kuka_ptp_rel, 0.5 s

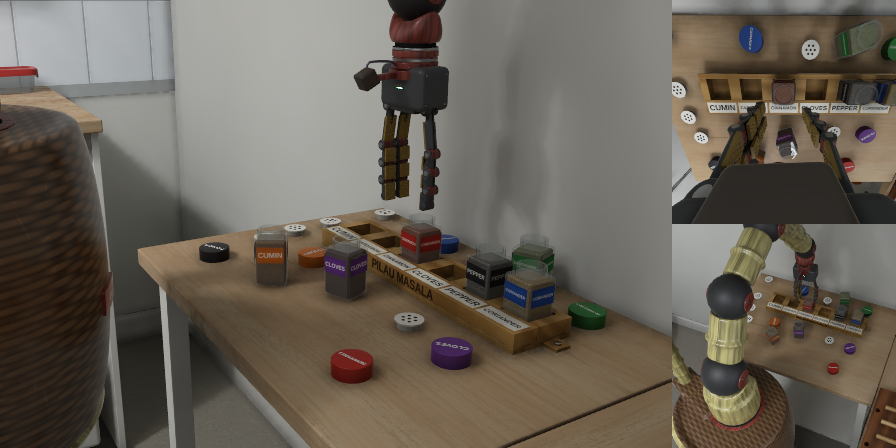R joints -23 30 34 80 0 35 -2, 601 238 135, 1 0 -100, 41 -91 0, 59. Torso joints 322. Base. Camera 325 -761 416, 16 94 -31, 99 -16 1

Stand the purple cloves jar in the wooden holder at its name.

PTP_REL {A1 0.26, A2 -9.87, A3 5.67, A4 12.69, A5 0.15, A6 -8.41, A7 -13.15}
GRIP(62.4)
